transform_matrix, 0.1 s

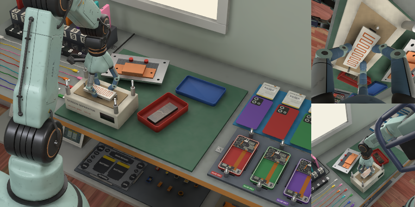R 372 94 98, -1 0 -100, 100 1 -1, 49, tips 0 -37 147, 26 15 146, -26 15 146. Base. Camera -679 -787 1222, 63 40 -66, 52 -85 -2
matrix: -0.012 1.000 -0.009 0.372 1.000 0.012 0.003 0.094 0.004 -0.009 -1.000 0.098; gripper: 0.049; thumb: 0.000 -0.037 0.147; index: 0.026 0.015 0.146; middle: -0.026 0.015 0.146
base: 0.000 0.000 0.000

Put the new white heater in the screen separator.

matrix: -0.012 1.000 -0.009 0.373 1.000 0.012 0.004 0.094 0.004 -0.009 -1.000 0.097; gripper: 0.033; thumb: 0.000 -0.030 0.145; index: 0.026 0.011 0.145; middle: -0.026 0.011 0.146
